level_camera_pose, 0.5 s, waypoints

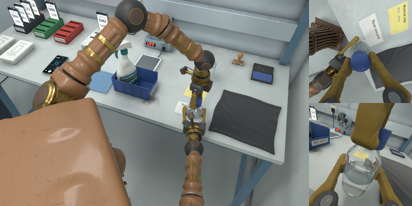R 171 816 672, 13 13 98, 99 0 -13, 69. L 169 739 663, -1 100 0, 51 1 86, 44. Camera 892, 0 75 66, 100 0 0
R543704418513513598599500487069 L542685416499600500551501586044

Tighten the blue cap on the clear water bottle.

R543704418513513598599500487059 L542686416499600500586501551035
